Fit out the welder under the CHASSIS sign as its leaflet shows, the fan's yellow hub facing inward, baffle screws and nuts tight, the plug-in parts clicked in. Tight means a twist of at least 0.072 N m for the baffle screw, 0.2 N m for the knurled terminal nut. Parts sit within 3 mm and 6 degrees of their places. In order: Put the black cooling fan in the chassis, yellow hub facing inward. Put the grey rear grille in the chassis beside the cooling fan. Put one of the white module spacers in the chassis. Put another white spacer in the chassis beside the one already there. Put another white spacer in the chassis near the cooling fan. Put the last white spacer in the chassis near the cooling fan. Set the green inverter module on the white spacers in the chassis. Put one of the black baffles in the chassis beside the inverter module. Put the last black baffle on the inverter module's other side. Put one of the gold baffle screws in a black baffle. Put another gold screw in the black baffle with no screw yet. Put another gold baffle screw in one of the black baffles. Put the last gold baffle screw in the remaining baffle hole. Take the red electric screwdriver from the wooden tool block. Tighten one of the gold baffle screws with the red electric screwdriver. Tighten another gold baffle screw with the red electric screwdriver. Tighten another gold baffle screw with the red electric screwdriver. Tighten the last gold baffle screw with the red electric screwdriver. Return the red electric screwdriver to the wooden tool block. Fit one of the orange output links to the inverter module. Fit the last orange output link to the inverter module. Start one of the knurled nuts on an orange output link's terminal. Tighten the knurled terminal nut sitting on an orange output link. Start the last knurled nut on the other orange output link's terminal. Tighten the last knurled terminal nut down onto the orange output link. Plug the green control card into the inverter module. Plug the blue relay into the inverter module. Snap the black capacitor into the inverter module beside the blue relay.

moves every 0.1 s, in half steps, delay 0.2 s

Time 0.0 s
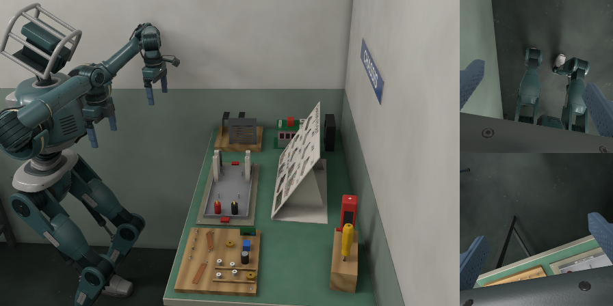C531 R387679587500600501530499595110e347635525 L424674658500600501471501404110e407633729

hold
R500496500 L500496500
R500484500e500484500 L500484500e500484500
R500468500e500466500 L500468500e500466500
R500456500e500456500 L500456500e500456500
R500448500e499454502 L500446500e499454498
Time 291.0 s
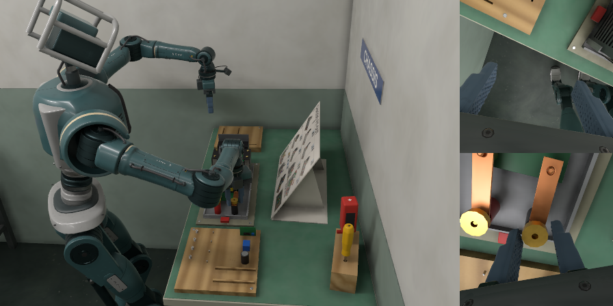C531 R493738570499600501585500553033e477669498 L470697680500600501511501401084e397635693

R501498502500392500500
R499500502500400500467e506482502
R500500500500434500500
R500500500500476500500
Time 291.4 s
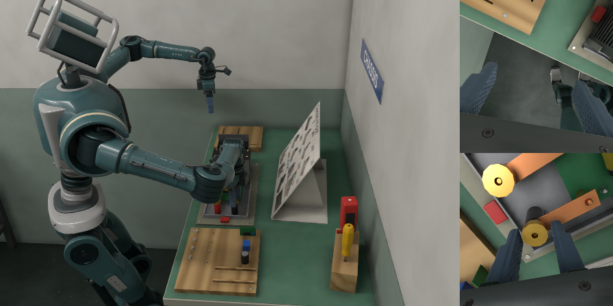C531 R493738570499600500521500598033e479666499 L470697680500600501511501401084e397635693

hold
R500500500500508500500
R498500499500540500500
R499500498500576500500
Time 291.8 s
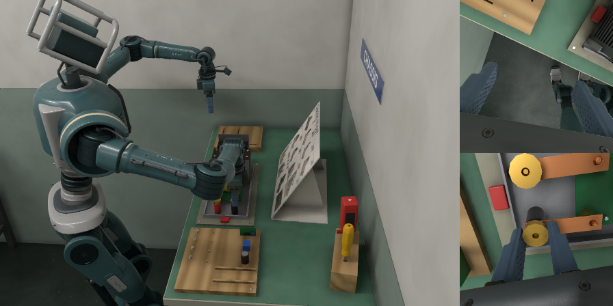C531 R493738570499600500502500600025e479665499 L470697680500600501511501401084e397635693

R499500498500594500500
R498500499500596500500
R498502499500596500500
R500502500500596500500
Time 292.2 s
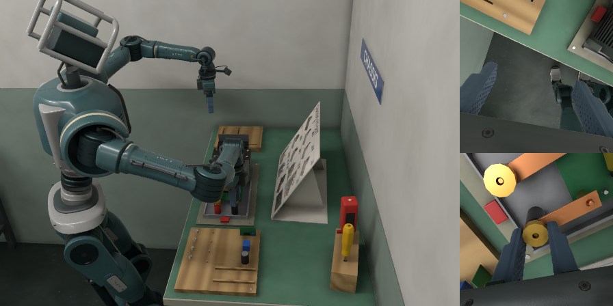C531 R493738570499600500554500584025e478667498 L470697680500600501511501401084e397635693

R500502500500598500500
R500502500500596500500
R500502500500596500500
R502502501500590500500
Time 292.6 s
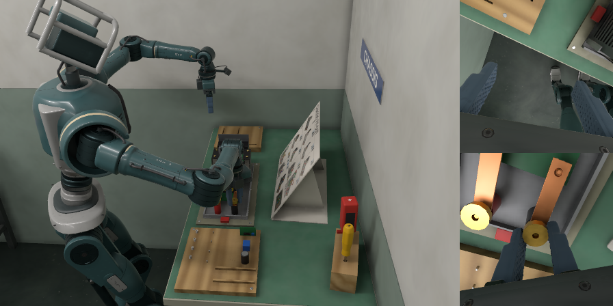C531 R493738570500600501596500527025e477670498 L470697680500600501511501401084e397635693

R502502501500558500500
hold
hold
hold
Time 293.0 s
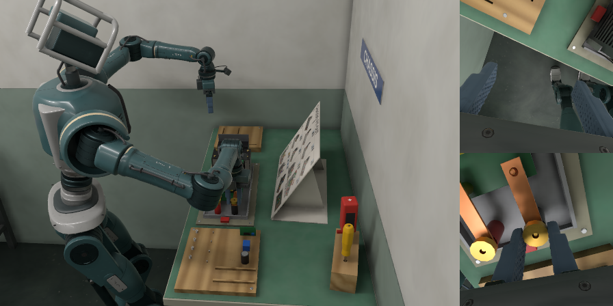C531 R492738570500600500597500476025e476672497 L470697680500600501511501401084e397635693

R504502501500536500500
R502502501500572500500
R502502501500586500500
R504502501500588500500
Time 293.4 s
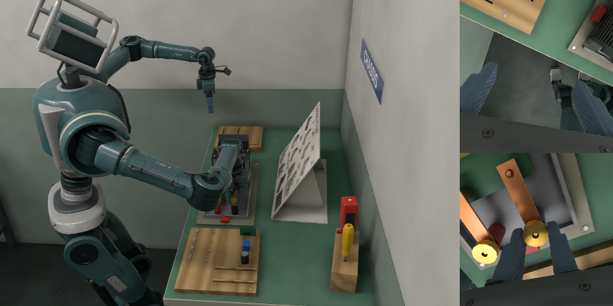C531 R492738570500600500591500459025e476673497 L470697680500600501511501401084e397635693

R504502501500586500500e498506501
R504502501500586500500
R504502499500588500500
R504502499500580500500
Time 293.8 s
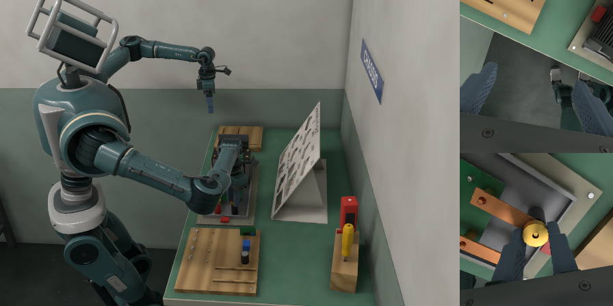C531 R492738570499600500548500412025e475675498 L470697680500600501511501401084e397635693

R504502499500550500500
R505502497500520500500
hold
hold
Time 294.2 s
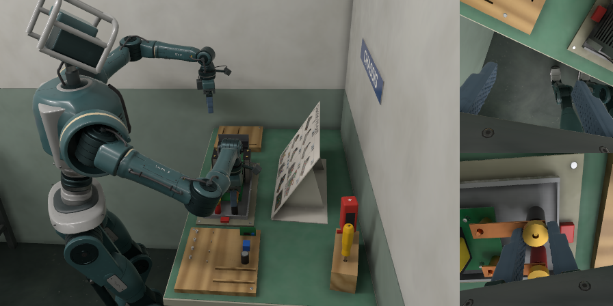C531 R492738571499600501503501400025e474677498 L470697680500600501511501401084e397635693

R505502497498536499500
R505502497498572499500
R505502497498584499500
R505502497498588499500
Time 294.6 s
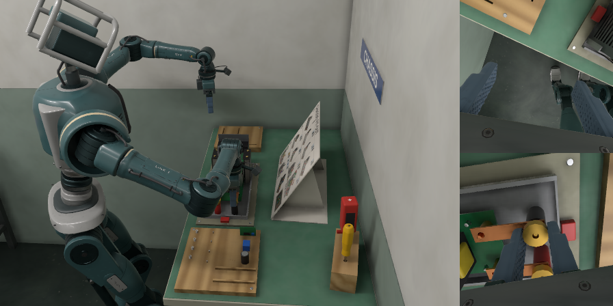C531 R492738571499600501484501401025e474678498 L470697680500600501511501401084e397635693

R505502497498590499500
R502502499498590499500
R501502498498590499500
R500500500499584502500
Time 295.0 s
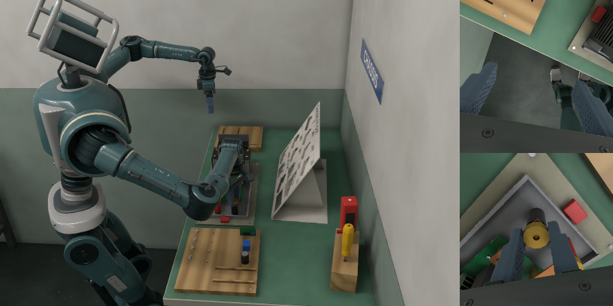C531 R493738571500600500429500430026e472682499 L470697680500600501511501401084e397635693

R500500500499554502500
hold
hold
hold
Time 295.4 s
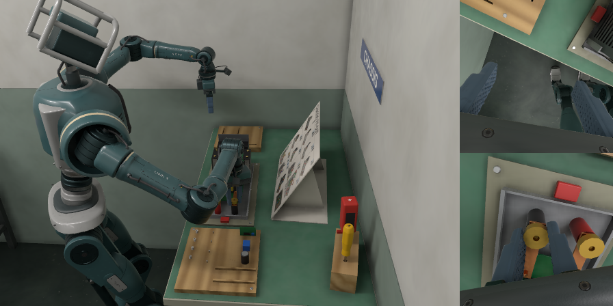C531 R493738571499600500405499469025e471684499 L470697680500600501511501401084e397635693

R500502500500504500510
hold
R500500500
hold
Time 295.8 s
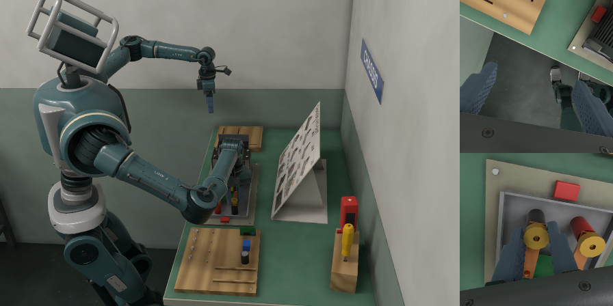C531 R493738571499600500404499470034e471684499 L470697680500600501511501401084e397635693

R500498500500492500500
R500496500500476500500
R500494500500464500500
R500494500500456500500
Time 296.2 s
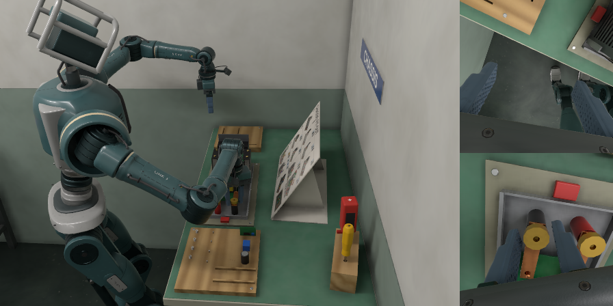C531 R493738571499600500406499467035e471683499 L470697680500600501511501401084e397635693

R500494500500452500500
R502492501500452500500
R500492500500454500500
R500492500502454501500
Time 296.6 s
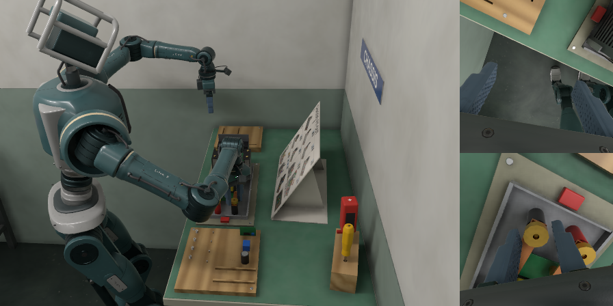C531 R493737571499600500422499438035e472681499 L470697680500600501511501401084e397635693

R500490500502452501500
R500488500501452498500
R500488500500454500500
R500488500500454500500
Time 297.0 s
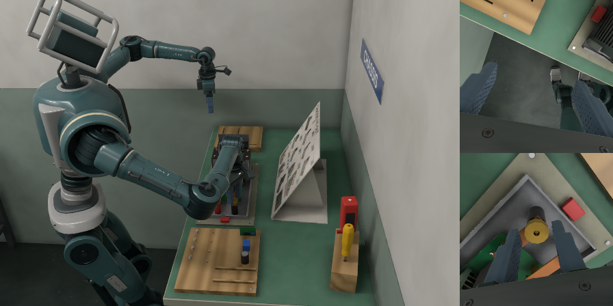C531 R493735571499600500448500414035e473679498 L470697680500600501511501401084e397635693

R502488494500454500500
R505488483500454500500
R515492456500468500500
R525498422500486500500
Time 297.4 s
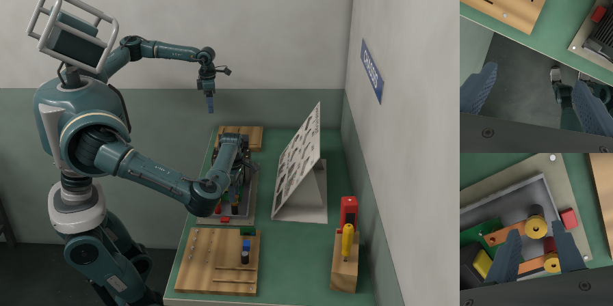C531 R493732570500600500481500402035e474676497 L470697680500600501511501401084e397635693

R531502401
R533504395
R529502406500502500481
R524502426
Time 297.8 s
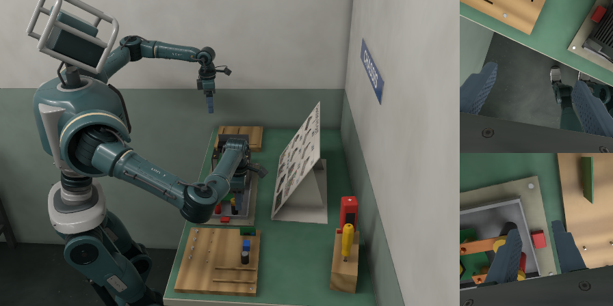C531 R498732552500600500492500400035e470672481 L470697680500600501511501401084e397635693

R516502453
R508500479500502500500
R501500496
hold
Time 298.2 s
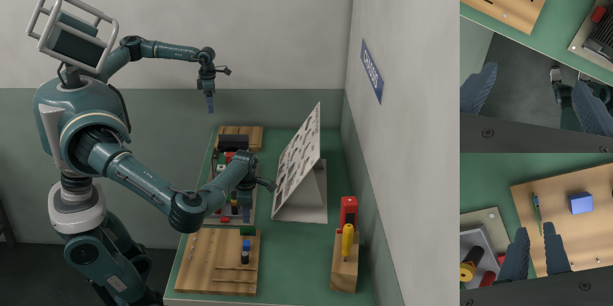C531 R503732539500600500491500400016e466670474 L470697680500600501511501401084e397635693

hold
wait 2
R501516502e503502505
R501534504499500502500e504506509
R499538504
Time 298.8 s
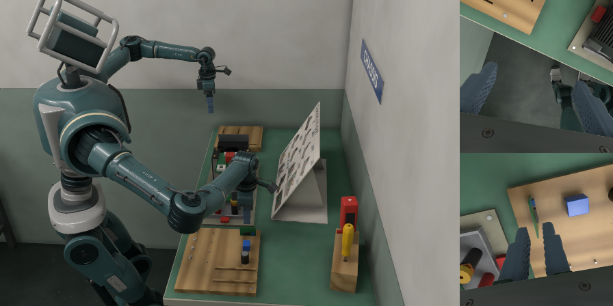C531 R503732539500600500490500400016e467670474 L470697680500600501511501401084e397635693

R499536502
R499534502
R499528502
R500516500
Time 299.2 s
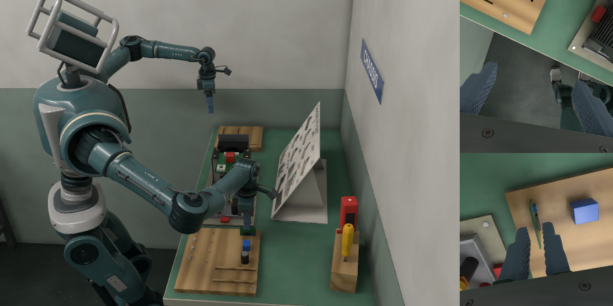C531 R503740539499600500490500400016e467672476 L470697680500600501511501401084e397635693

hold
hold
R500500500500500500484
hold
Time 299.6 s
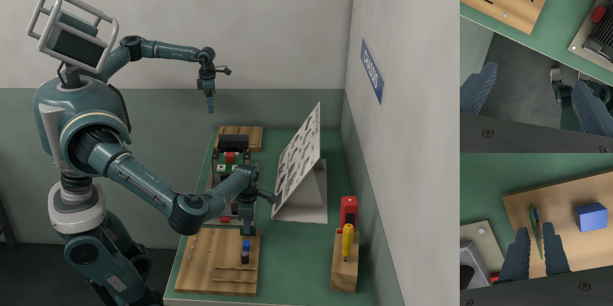C531 R503743539499600500490500400016e466673476 L470697680500600501511501401084e397635693

hold
hold
hold
hold
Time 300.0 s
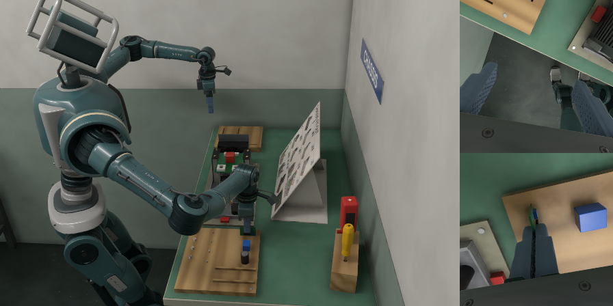C531 R503743539499600500490500400001e466673476 L470697680500600501511501401084e397635693

R498480506
R497460518
R494452548
R491452572
R489450588
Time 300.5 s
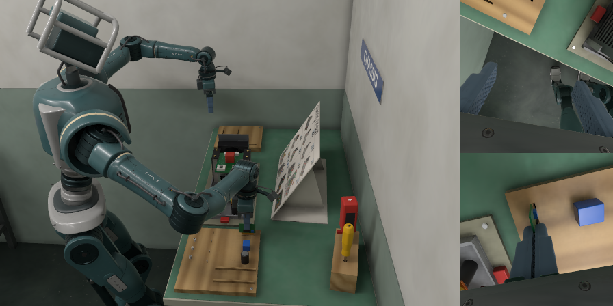C531 R502738542499600500490500401001e468672478 L470697680500600501511501401084e397635693

R488450592
R487452594
R487452594
R486452592
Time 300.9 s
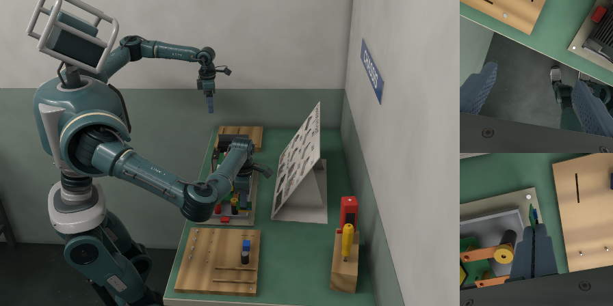C531 R500727561499600500490500400001e475672493 L470697680500600501511501401084e397635693

R485452594
R487452594
R487452594
R487454596
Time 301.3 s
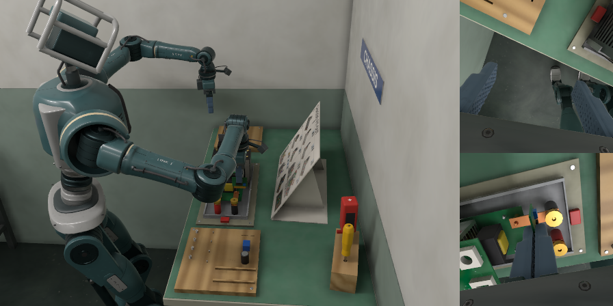C531 R497717581499600500490500401001e479669512 L470697680500600501511501401084e397635693

R487458596
R486466598
R484474597
R485488600
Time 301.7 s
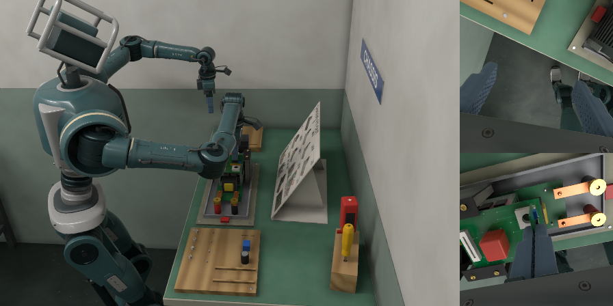C531 R495708602499600500490500401001e479663533 L470697680500600501511501401084e397635693

R487504596
R489526568
R494536534
R501528511
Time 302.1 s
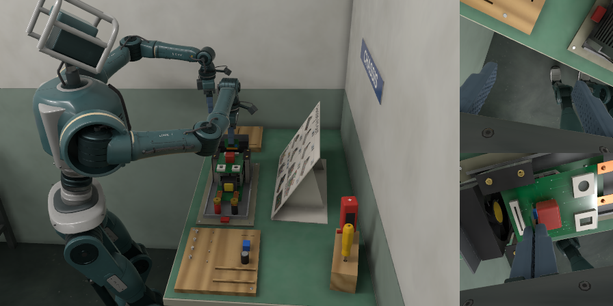C531 R492706623499600500490499401001e472659552 L470697680500600501511501401084e397635693

hold
hold
hold
R500508500
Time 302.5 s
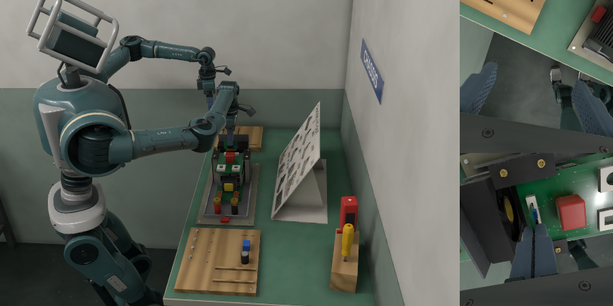C531 R491711625499600500490500401001e471660554 L470697680500600501511501401084e397635693

R502514501501500498500
R502512501
hold
hold
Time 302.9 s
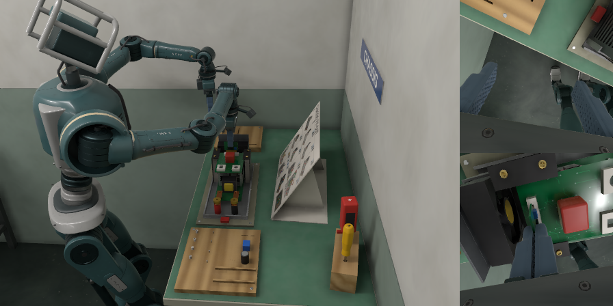C531 R491713625500600500490500401001e471661553 L470697680500600501511501401084e397635693

hold
R500502500
R500506500498500499500
R500508500
R500510500
R500514500
